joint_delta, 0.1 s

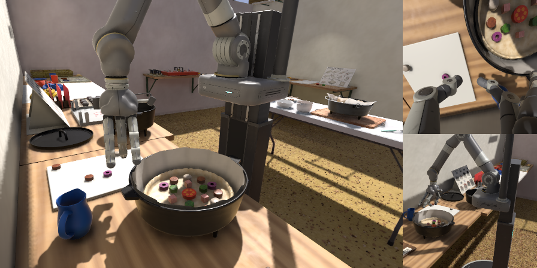R joints 6 33 7 116 -14 36 -71, 540 7 153, 1 3 -100, 42 91 3, 32, tips 0 -29 176, 30 125 157, 0 26 178, -30 124 157. Torso joints 837. Base. Camera 810 601 439, -66 -66 -35, -72 70 5

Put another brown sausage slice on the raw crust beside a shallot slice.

R545548503454477501431499t500500500i500500500m500500500r500499501 B500500500
